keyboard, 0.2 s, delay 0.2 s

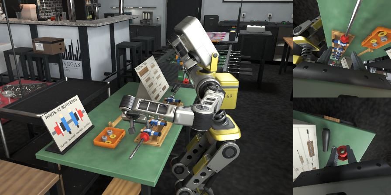R 316 652 1977, -21 98 -5, 97 21 11, 26. L -32 569 1062, 21 77 61, -94 0 33, 60. Base. Camera 740, 0 38 93, 100 0 0

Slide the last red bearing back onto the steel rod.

R> a9 f1 w7 k12 e6 l2 x26
